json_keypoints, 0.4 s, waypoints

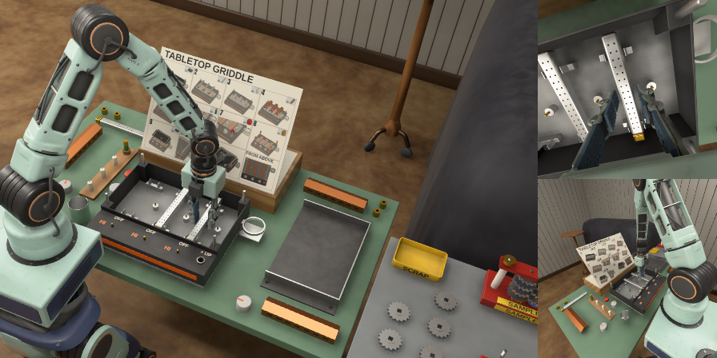R 338 -246 62, -1 0 -100, -4 -100 0, 34. Base. Camera -604 -692 1241, 69 20 -70, 35 -93 8
{"arm": {"points": [339.5, -246.7, 181.6, 339.4, -219.3, 61.6, 337.0, -273.6, 61.6]}, "base": [0.0, 0.0, 0.000]}

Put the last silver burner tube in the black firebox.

{"arm": {"points": [340.7, -240.1, 222.3, 341.2, -212.8, 102.4, 337.9, -267.0, 102.3]}}
